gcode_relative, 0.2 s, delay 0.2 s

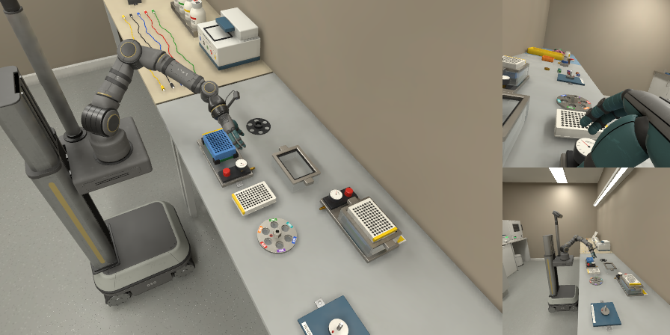R 486 -279 956, 42 -48 -77, -43 -85 30, 76, tips 13 -18 99, 18 71 105, 3 71 105. Base. Camera 109 -1088 1820, 30 59 -75, 90 -44 1

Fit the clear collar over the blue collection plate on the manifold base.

G91 G1 X13.1 Y-18.6 Z-0.2 A-2.3 B3.9 C13.4 S58.4
M100 (thumb) 0.1 7.7 1.2
M100 (index) 0.0 3.1 0.0
M100 (middle) 0.0 2.0 0.0
